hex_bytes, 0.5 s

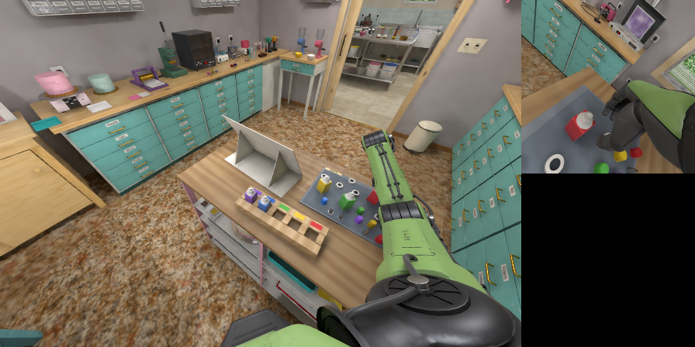R 494 544 455, 1 100 -1, 90 -2 -44, 36, tips 15 21 125, 24 72 125, 6 72 125, -10 40 66. Base. Head -17 46. Camera 682, 0 72 70, 100 0 0

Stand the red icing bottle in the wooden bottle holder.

95A8B582E81D80462DA11800800800800800800800800800800800800800800800800800
